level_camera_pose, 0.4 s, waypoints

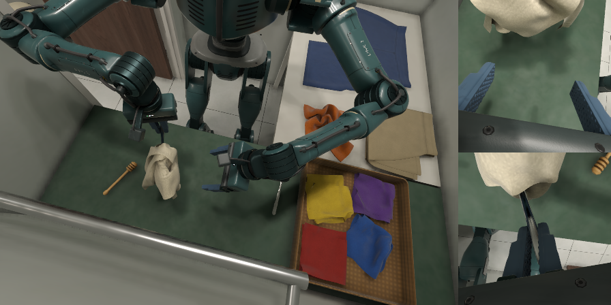R -161 522 267, 0 100 0, -99 0 -14, 10. L -23 546 158, -69 72 12, 18 1 98, 89. Base. Camera 1530, 4 93 36, 100 -5 0
R460631317500600500401500486010 L494636289431572512518501598089 B500500500

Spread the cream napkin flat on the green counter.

R460631317500600499401500486000 L484638291419558490488500599081
